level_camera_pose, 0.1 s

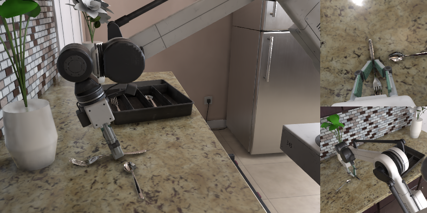R -115 352 657, 28 95 11, 37 0 -93, 8. Camera 370, -1 33 94, 100 2 0
R471588414528595511537500407008

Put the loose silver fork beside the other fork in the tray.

R472578416528595511537500407006
